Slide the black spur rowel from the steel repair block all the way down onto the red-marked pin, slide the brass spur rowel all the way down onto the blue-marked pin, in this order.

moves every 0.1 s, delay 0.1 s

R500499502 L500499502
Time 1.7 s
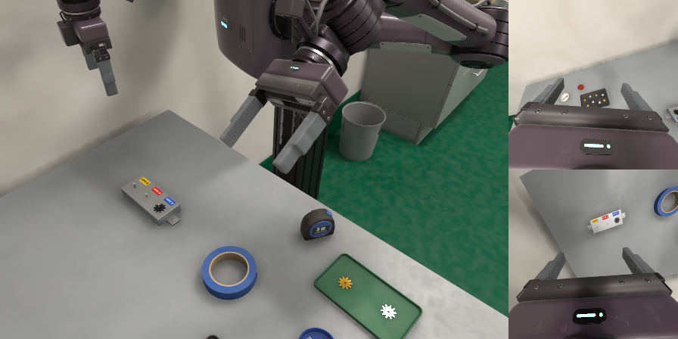C543 R420601429500600500555500417110e444516510 L496579346441550436444532576110e597574421

R500498502 L500497502
R501493501e500495498 L500493502e500494499
R501487501e500488498 L501487502e500487500
R500482502e500483498 L501481502e500481500
R500478503e501481498 L500477502e499479498
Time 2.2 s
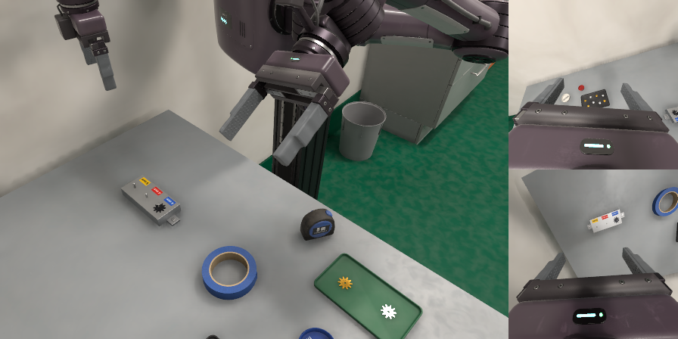C543 R420597428500600500555500417110e445514510 L496575346441550436444531576110e597571421

R501473502e502480499 L500473502e498478496
R501475501e501481498 L500475502e499479497
R500479501e500482497 L501479501e499480499
R500481502e500482497 L501480501e500480499
R500482502e499482498 L500481502e500481500
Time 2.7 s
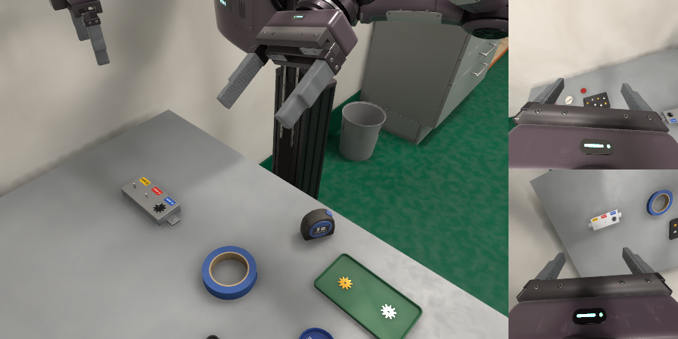C543 R420584429500600500555500417110e445502510 L496562346441550436444532576110e597560420

R500480502e500481498 L500479502e500480499
R501479502e500481498 L500478502e500480499
R501479502e500481498 L500479502e500480499
R500480502e500481497 L501479502e500480499
R500478502e500481497 L501478502e500479499
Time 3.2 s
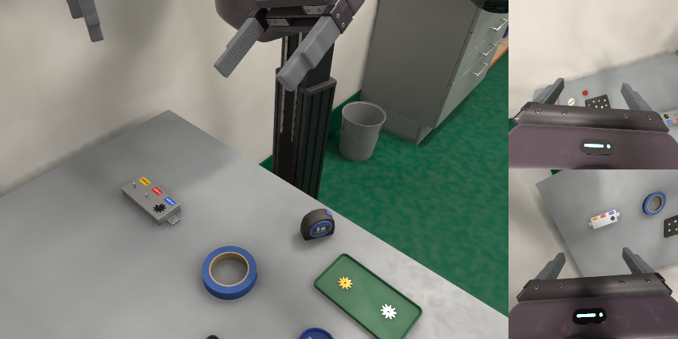C543 R420573429500600500555500417110e445491510 L495551346441550436444532576110e597548420

R501479501e500481497 L500479502e500479499
R501479501e500481497 L500479502e500479499
R500480502e500481498 L500479502e500479499
R500480502e500481498 L501479502e500480499
R500482502e499482497 L501481502e500480500
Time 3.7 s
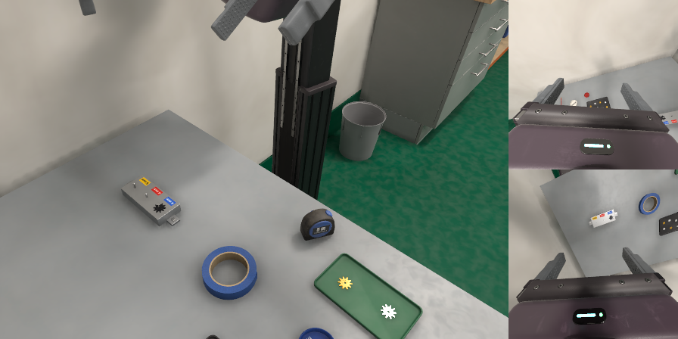C543 R420561429500600500555500417110e445480510 L495540346441550436444531576110e597537420

R501487502e498484497 L500487502e501482502
R501494502e498492497 L500493502
hold
hold
hold
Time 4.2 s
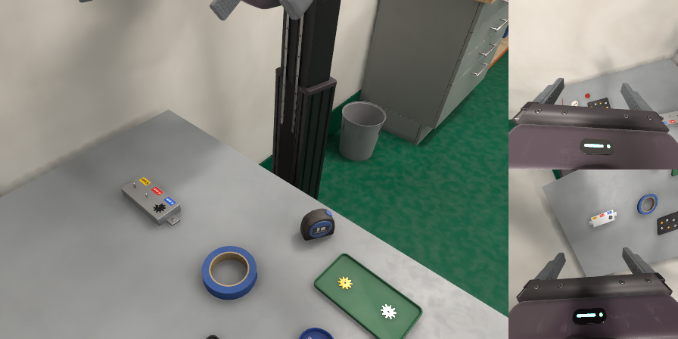C543 R421557429500600500555500417110e444473510 L496535346441550436444532576110e597530421

R500498502
hold
L499503504
L496509508
L491518512501500499500
L486528518503500498500
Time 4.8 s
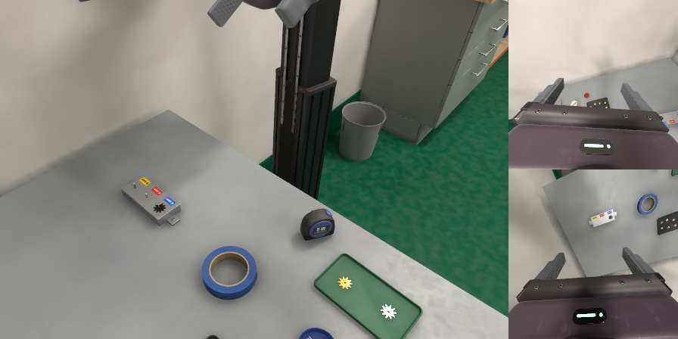C543 R420557429500600500555500417110e444473510 L494538348442550436444532576110e597530422

L482536522505499496500
L480541524507498494500
L479544525509498493500e482494468
L480544526509499492460e475498462
L480544526509499492460e470501459
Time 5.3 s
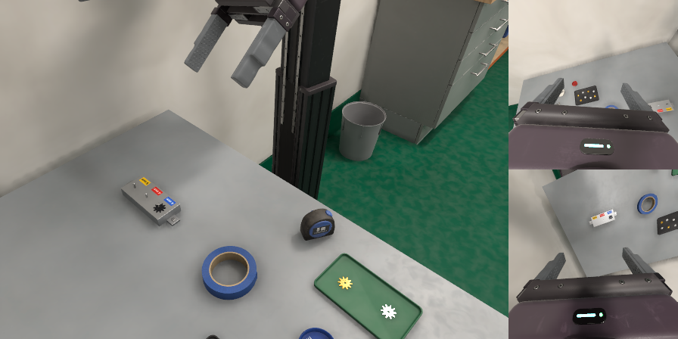C543 R420557429500600500555500417110e444473510 L483561360449563442445527579110e593527413

L480544526510498492460
L480544526510498492500
L480543526510499492500
L481539524509499493460
L484533520507499494460
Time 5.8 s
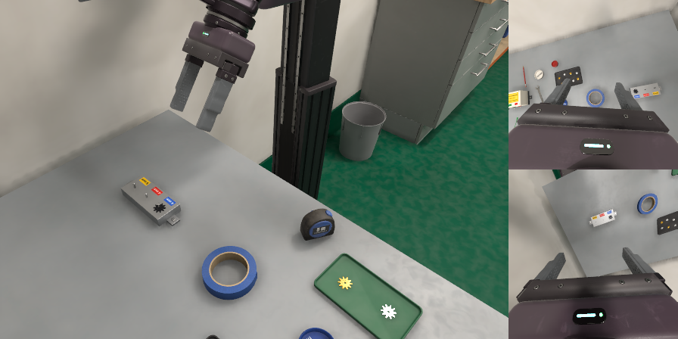C543 R420557428500600500555500417110e444473510 L473583372460579454446520582084e572532390

L487529519506499495470e465515482
L486532520507499494500e463509484
L482538523508498493500e455507484
L479542525509498492500e452505485
L479543526509499492500e454503489
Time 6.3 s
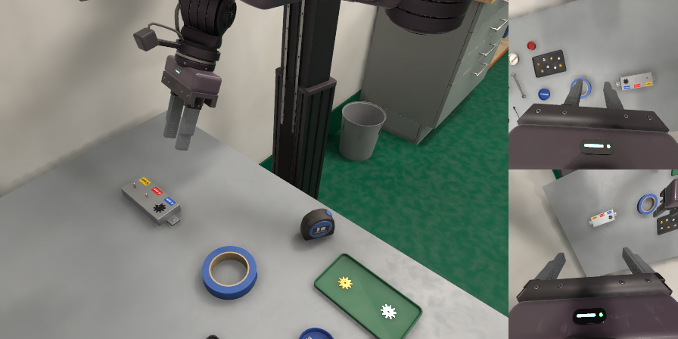C543 R421557429500600500555500417110e445473510 L462606384472590467446514583040e550539379

L480543525509499493500e456501494
L481543525510498493500e454499498
L481542525510498493500e455506501
L480542525509499493500e457516504
L481544525509499493500e459519507
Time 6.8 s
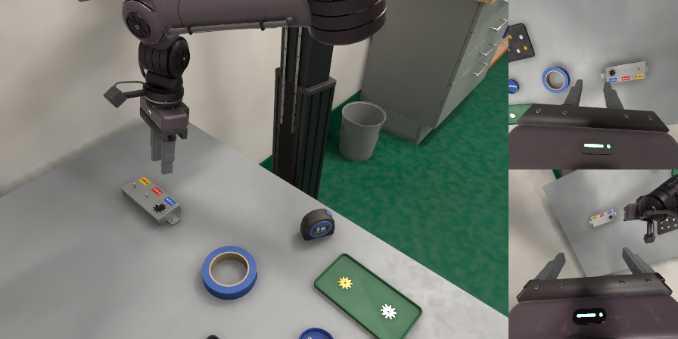C543 R420557428500600500555500417110e445472510 L450631397487598483445507583040e524541376

L482544523509498493500
L485545520509499494500
L489546516507499495500
L493541511504499497500
L496532506502500499500
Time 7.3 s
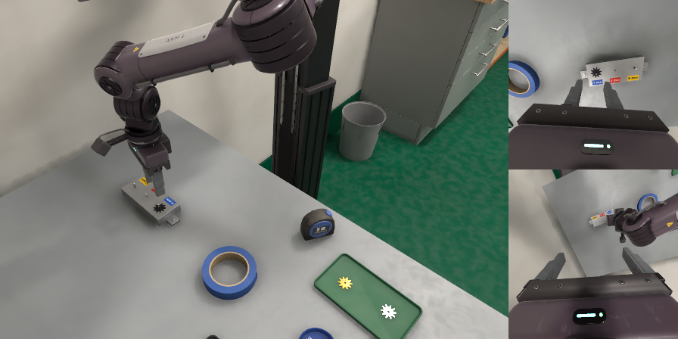C543 R420557428500600500555500417110e445473510 L442657407499600498443501582040e504553382

L499521503501500500500
L500512502
L500506502
L500502501
L500500501
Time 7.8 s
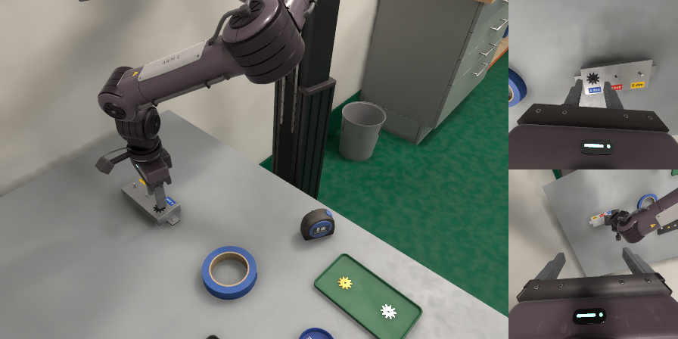C543 R420557428500600500555500417110e445473510 L441666408500600500443500582040e501559385

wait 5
L501498502
hold
hold
L500500501
L500507501
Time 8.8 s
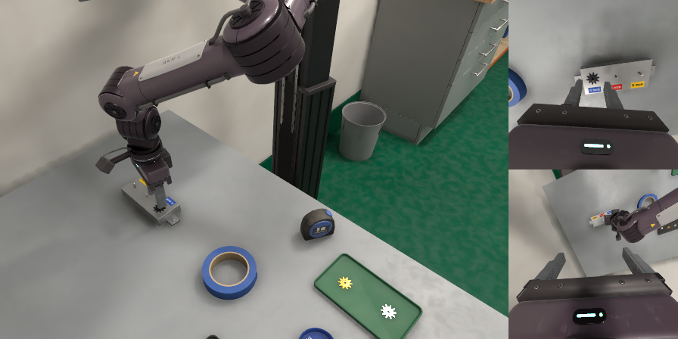C543 R420557428500600500555500417110e445473510 L441666408500600500443500582040e501559385

L501513501
L501514501
L501512501
L500507502
L500502502
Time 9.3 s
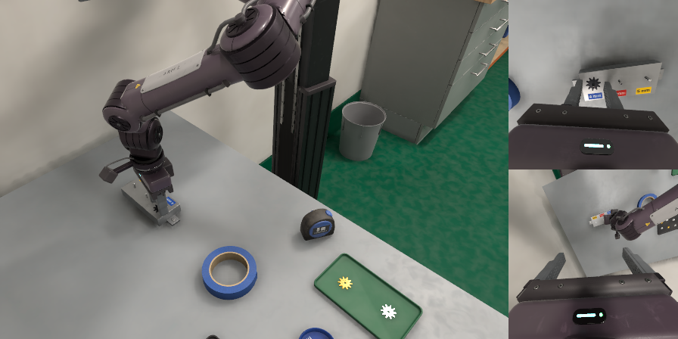C543 R420557428500600500555500417110e445473510 L441672408500600500443500582040e500562386

hold
L501499501500500500460
hold
hold
hold
hold
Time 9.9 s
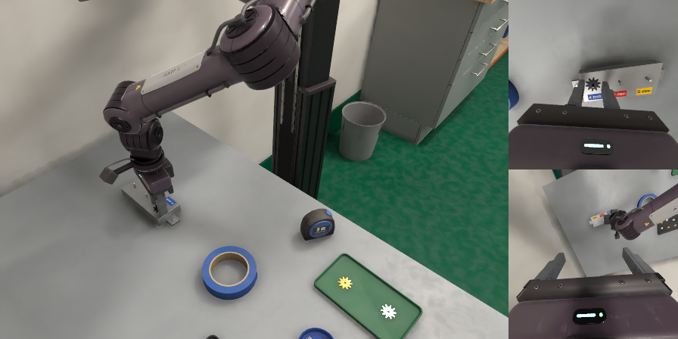C543 R420557428500600500555500417110e445473510 L441673408500600500443500582028e500562387

hold
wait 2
L500495501
L500490501
L500488501
L500487502
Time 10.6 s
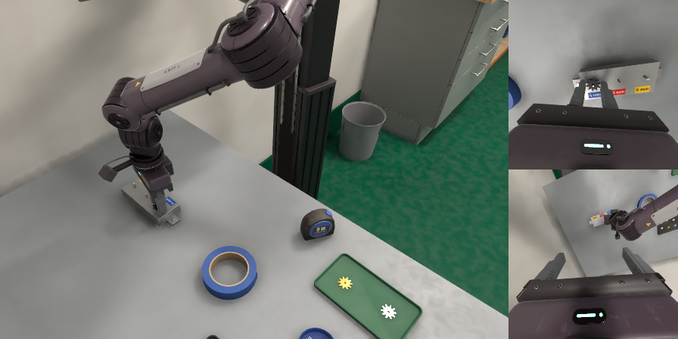C543 R420557428500600500555500417110e445473510 L441670408500600500443500582028e500562386

L498485503
L496484506
L489489513
L481495519
L482503519
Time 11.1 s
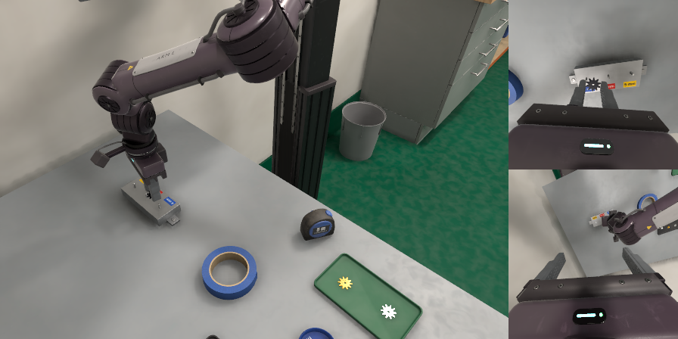C543 R420557428500600500555500417110e445473510 L438664410500600500443500582028e499559386

L487508515
L493508508
L498506502
L501504501
L501502501
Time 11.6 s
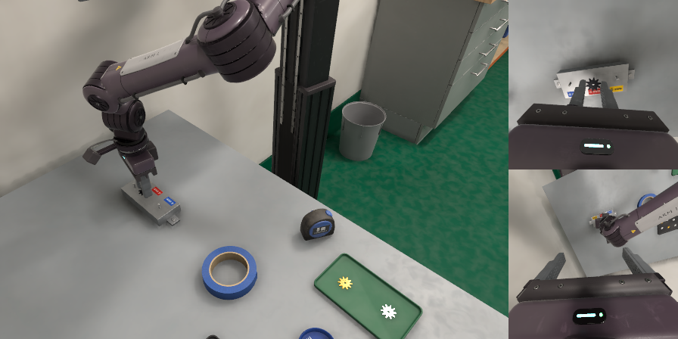C543 R420557429500600500555500417110e445473510 L432667416500600500443500582028e492562391

hold
hold
hold
hold
L501499501
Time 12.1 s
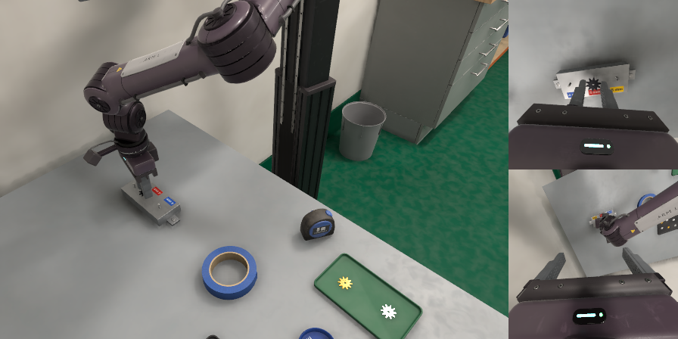C543 R420557429500600500555500417110e445473510 L432668416500600500443500582028e492562391

L501500501
L501502501
L501503502
L500503502
L500503501
L501504501
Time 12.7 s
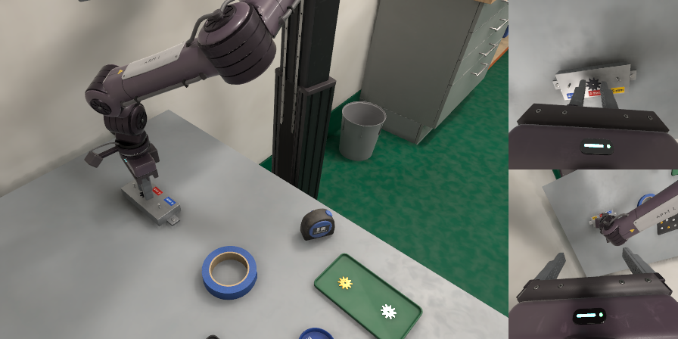C543 R420557428500600500555500417110e445473510 L432669416500600500443500582028e491563391

L501504501
L501505501
L501504501
L501503501
L501502501
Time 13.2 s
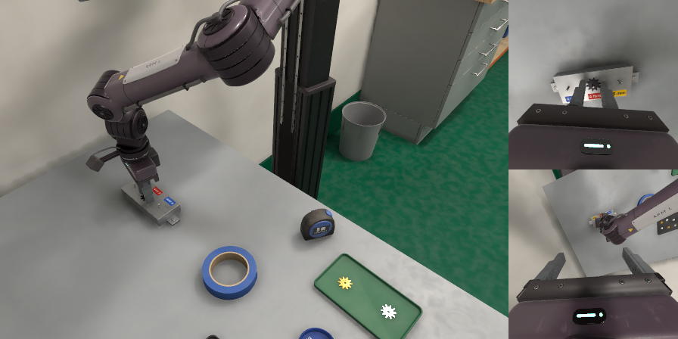C543 R420557429500600500555500417110e445473510 L432672416500600500443500582028e491564392

hold
hold
L501500501500500500512
hold
hold
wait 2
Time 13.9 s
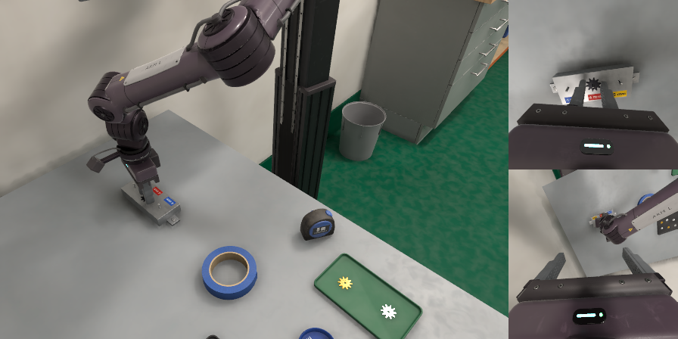C543 R420557429500600500555500417110e445473510 L432673416500600500443500582028e491565392

hold
L500494502
L500487502
L503479500499500500500
L508474497
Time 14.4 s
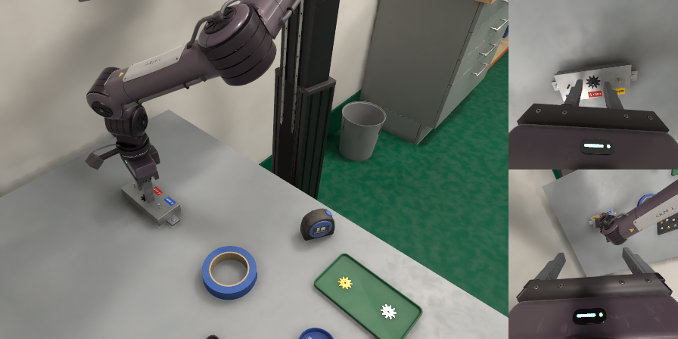C543 R420557428500600500555500417110e445473510 L432669416500600500443500582040e492564392

L518476492497501502500
L532486485495501503500
L542495480493501504500
L547499478492502505500
L548500478491502506500
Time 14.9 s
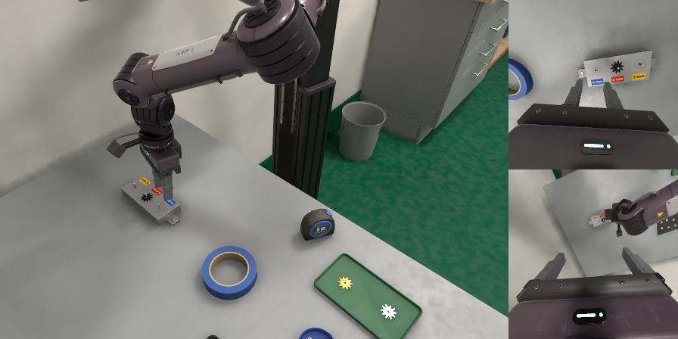C543 R420557428500600500555500417110e445473510 L448661408494599491445504583040e506558383

L548499478491502506500
L548499478491502505500
L548499477491502505500
L548500477492502504500
L549499477494502503500
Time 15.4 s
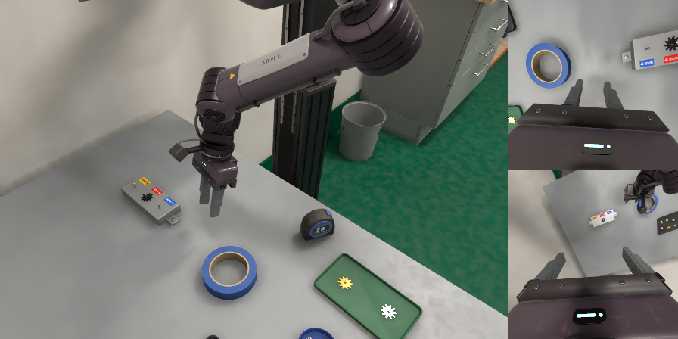C543 R420557429500600500555500417110e445473510 L475661395484595475447513584040e537552378

L549499477498502501500
L548499477501502499500
L548499477504503497500
L548500477507503495500
L548500477508502494500
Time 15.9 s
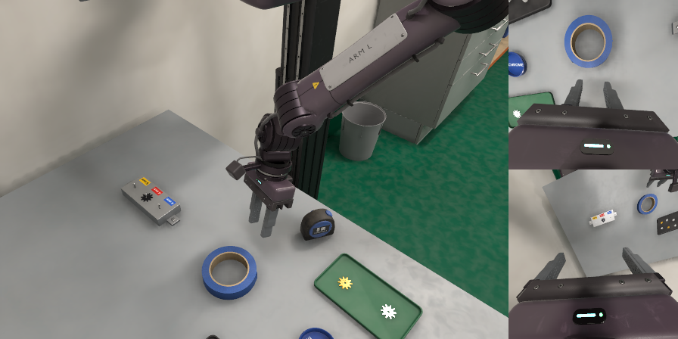C543 R420557429500600500555500417110e444473510 L502661382484596477451513586040e565541386

L548499477508502493500
L549499477509502493500e517492511
L549499477509502493500e514495510
L547501478508502494500
L544504479507501495500
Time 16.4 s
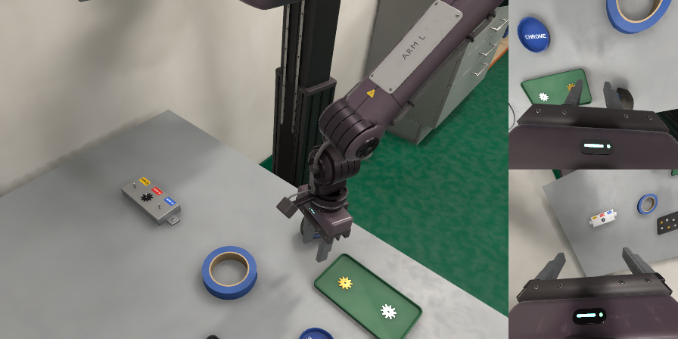C543 R420557428500600500555500417110e444473510 L529661368496600493456504590040e577535393

L536511484505501496500
L522518490
L511518496
L504512499
L501507501
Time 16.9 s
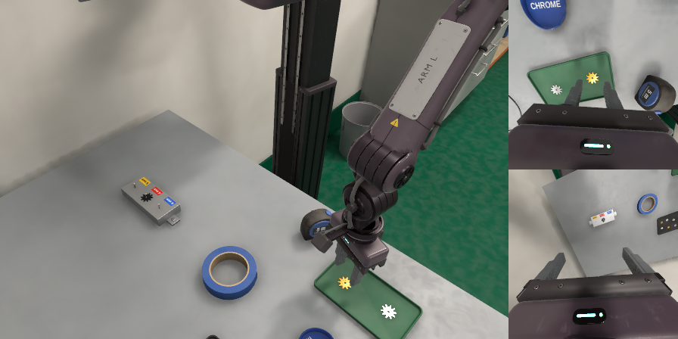C543 R420557428500600500555500417110e444473510 L543668362500600500457500590040e574536391

L500503502500500500500
L500500501
hold
hold
hold
L500507501
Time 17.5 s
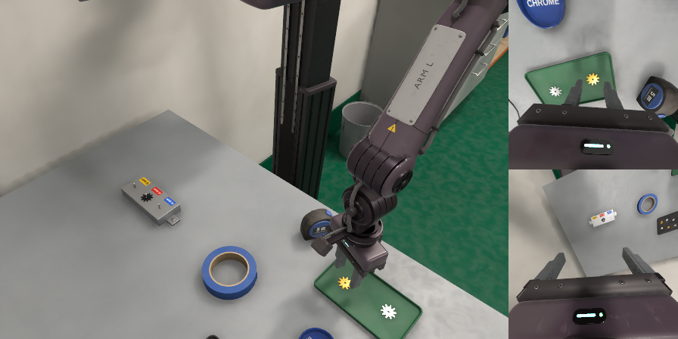C543 R420557428500600500555500417110e444473510 L543671362500600500457500590040e573537390

L501515500
L502516501
L501512501
L501507501
L500503502
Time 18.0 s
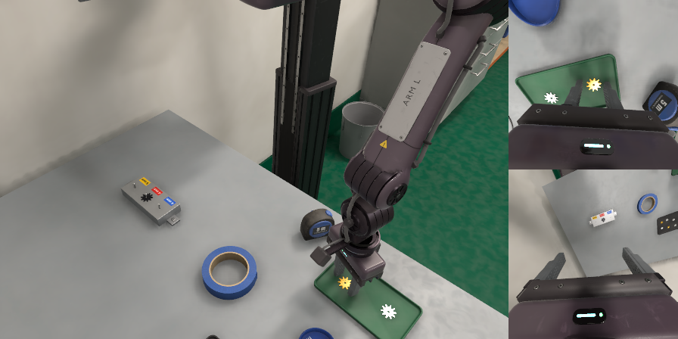C543 R420557428500600500555500417110e444473510 L543678361500600500457500590040e568540387

hold
hold
L500499501500499500460
hold
hold
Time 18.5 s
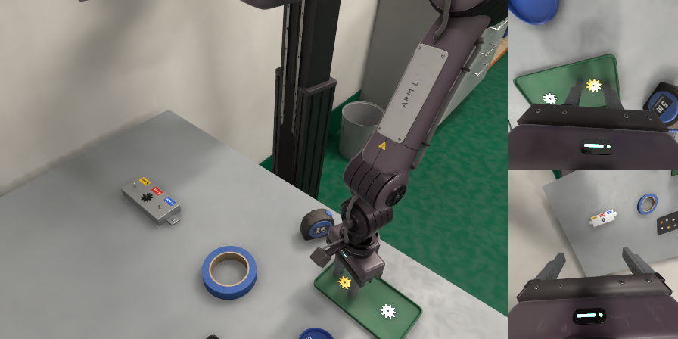C543 R420557429500600500555500417110e444473510 L543678362500600500456500590040e567541387

hold
hold
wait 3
L501492501
L500483501
L499472502499500500500
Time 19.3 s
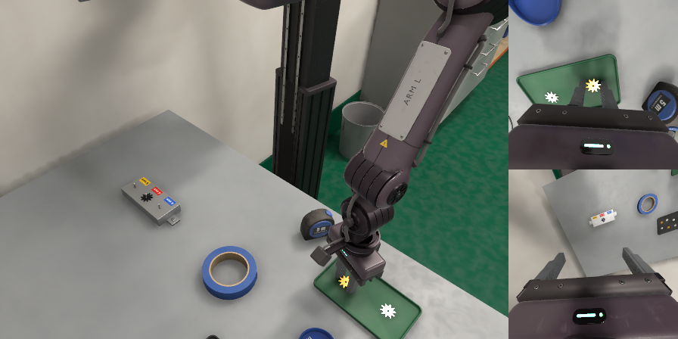C543 R420557428500600500555500417110e444473510 L543676361500600500456500590028e568540387

L497464504497500501500
L487466508496499503500
L476474513494499503500
L464485517492499504500
L456494521491498505500
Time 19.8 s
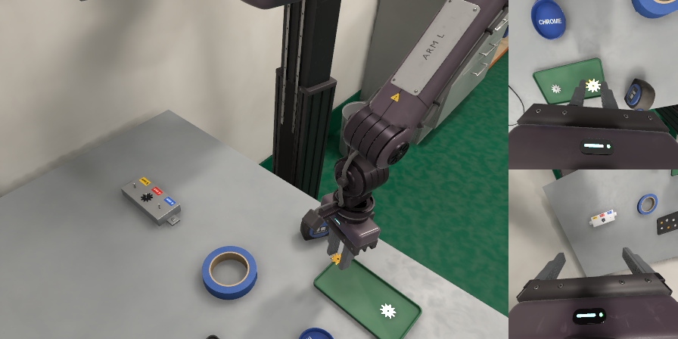C543 R421557429500600500555500417110e444473510 L535660365496600492455506589028e579533395

L452499522491498506500
L452500523491498506500
L452499524491498506500
L453499524492498506500
L453499523494498504500
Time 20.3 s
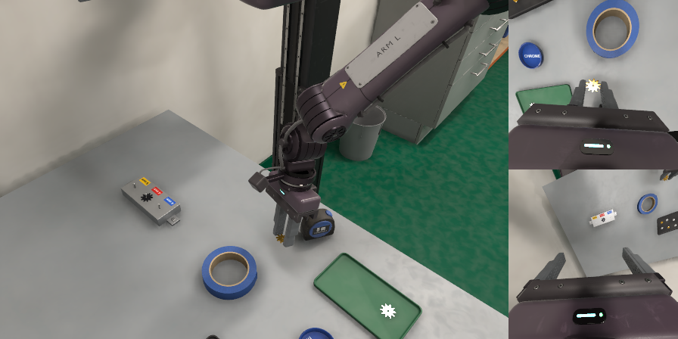C543 R420557428500600500555500417110e444473510 L509660377487596475451516585028e573537390

L453499523497498503500
L453499523501498501500
L452500523504498498500e446518481
L452499522507498496500
L453498522509498495500
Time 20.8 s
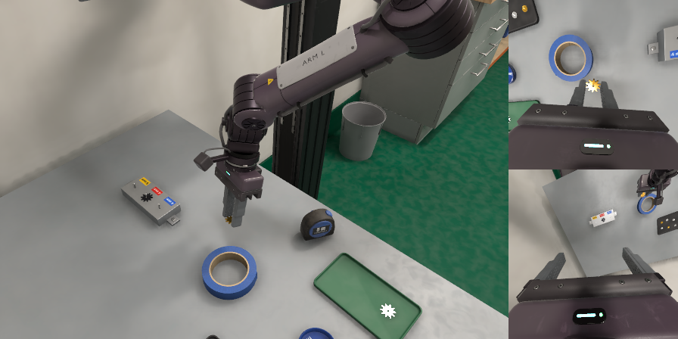C543 R420557428500600500555500417110e444473510 L482660389486596474447514584028e551547380

L454499524510498495500
L454499524509498495500
L454499524509498495500
L454499523509498495500
L457502521508498496500
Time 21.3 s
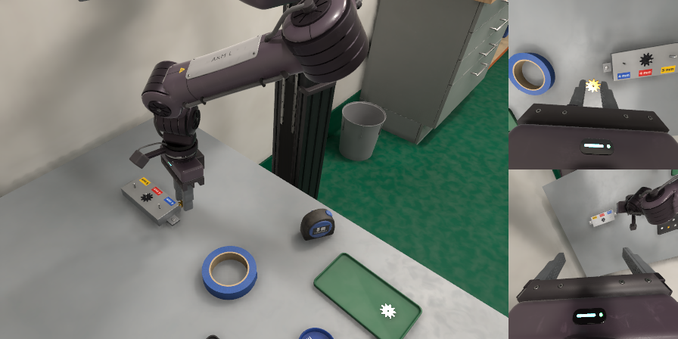C543 R420557429500600500555500417110e445473510 L456660401496600492445504583028e521555379

L462506518506499497500
L475512513503499498500
L488517507e481508510
R502499502 L496515503
L499508501
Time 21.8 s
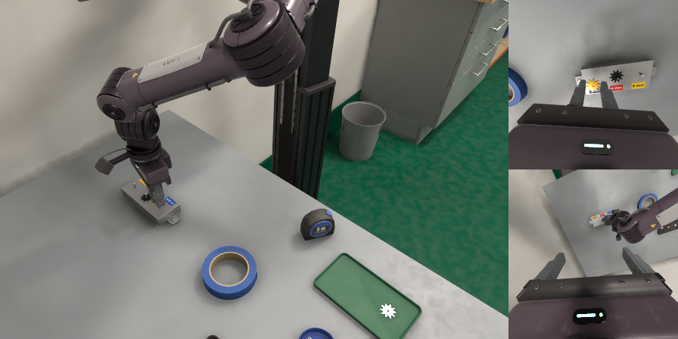C543 R420557429500600500555500417110e445473510 L441667407501600500443501582028e501560385

L501504501
hold
L500500501
hold
hold
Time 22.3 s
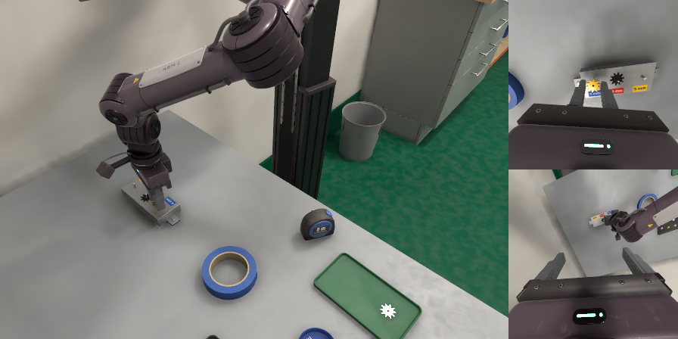C543 R420557429500600500555500417110e445473510 L441669407500600499443501582028e501561386

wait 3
L501500502
L501502502
L501503502
L500504501
L500504501
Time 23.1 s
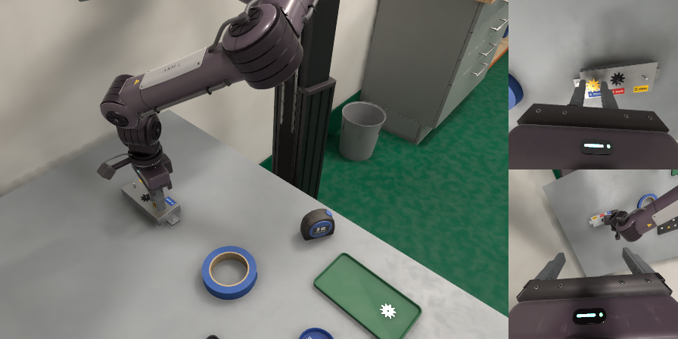C543 R420557429500600500555500417110e445473510 L441670407500600499443501582028e501562386

L500504501
L500504501
L500504501
L501503501
L501502501
